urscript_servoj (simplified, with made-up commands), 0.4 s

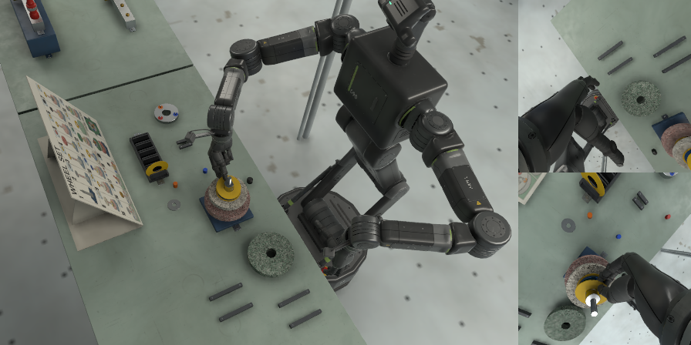R joints 72 22 -71 77 77 -91 141, 523 -39 1001, -2 72 -70, 0 -70 -72, 0, tips 15 40 124, 24 53 125, 6 54 125, -10 43 56, -22 42 50. L joints 88 78 -92 111 97 -77 124, 394 319 1046, 8 -76 -65, 0 -65 76, 96, tips 15 31 111, 21 -125 111, 4 -125 113, -13 -125 109, -30 -120 89. Torso joints 392. Base. Camera 965 696 2294, -35 -45 -82, -87 48 11
right: servoj([1.2494, 0.3867, -1.2380, 1.3504, 1.3407, -1.5897, 2.4543])
right: rq_move(255)
right: set_thumb([0.015, 0.040, 0.124])
right: set_index([0.024, 0.053, 0.125])
right: set_middle([0.006, 0.054, 0.125])
right: set_ring([-0.010, 0.043, 0.056])
right: set_little([-0.022, 0.042, 0.050])
left: servoj([1.5394, 1.3660, -1.5998, 1.9301, 1.6899, -1.3509, 2.1726])
left: rq_move(0)
left: set_thumb([0.015, 0.031, 0.111])
left: set_index([0.021, -0.125, 0.111])
left: set_middle([0.004, -0.125, 0.113])
left: set_ring([-0.013, -0.125, 0.109])
left: set_little([-0.030, -0.120, 0.089])
set_torso([0.392])
set_base([0.000, 0.000, 0.0000])

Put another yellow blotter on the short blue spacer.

right: servoj([1.2759, 0.3504, -1.2765, 1.3294, 1.3031, -1.6355, 2.4783])
right: set_thumb([0.015, 0.047, 0.121])
right: set_index([0.023, 0.049, 0.123])
right: set_middle([0.006, 0.049, 0.123])
right: set_ring([-0.010, 0.043, 0.055])
right: set_little([-0.021, 0.042, 0.051])
left: servoj([1.5396, 1.3655, -1.5998, 1.9306, 1.6898, -1.3512, 2.1735])
